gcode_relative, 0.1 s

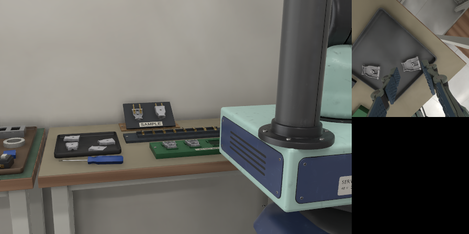R 433 -232 910, 0 0 -100, -58 -81 0, 47. Base. Camera -486 393 1179, 94 -24 -25, -25 -97 1

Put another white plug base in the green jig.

G91 G1 X0.1 Y0.8 Z-10.1
